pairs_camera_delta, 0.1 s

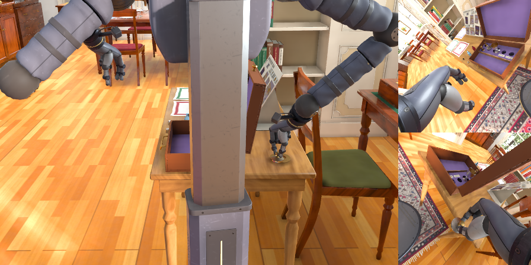R 269 67 1415, 2 92 39, -47 -33 82, 4, tips 16 33 124, 17 58 126, 7 45 63, -10 43 56, -22 42 51. L -284 -179 1379, 2 92 38, -38 36 -85, 52, tips 15 -13 125, 23 -81 126, 6 -80 125, -10 -40 66, -22 -39 59. Base. Camera 742, -2 -92 -39

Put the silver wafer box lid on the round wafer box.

R: position x=-42 y=-2 z=-4 rotation rx=+0.1 ry=+6.5 rz=+2.8 grip=-4 thumb thumb_x=+2 thumb_y=+15 thumb_z=-5 index index_x=+2 index_y=-16 index_z=-6 middle middle_x=+0 middle_y=+0 middle_z=+0 ring ring_x=+0 ring_y=+0 ring_z=+0 little little_x=+0 little_y=+0 little_z=+0 | L: position x=+0 y=+0 z=+0 thumb thumb_x=+0 thumb_y=+0 thumb_z=+0 middle middle_x=+0 middle_y=+0 middle_z=+0 ring ring_x=+0 ring_y=+0 ring_z=+0 little little_x=+0 little_y=+0 little_z=+0 | base forward=+0 left=+0 turn_left=+0.0
